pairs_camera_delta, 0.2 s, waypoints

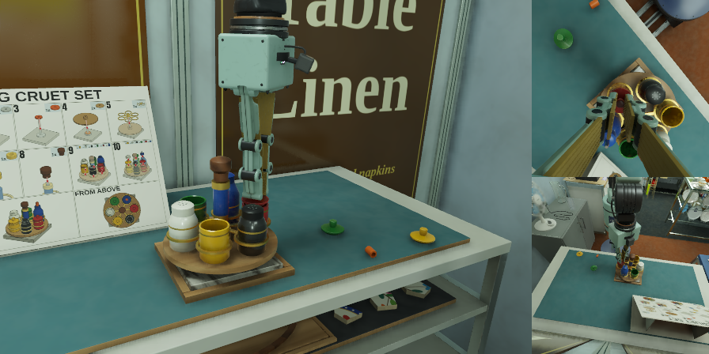R -17 11 706, -3 95 31, -38 28 -88, 13. Camera 381, 3 -95 -32

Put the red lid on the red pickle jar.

position x=+0 y=+6 z=+2 rotation rx=+0.1 ry=+0.0 rz=+0.1 grip=-3
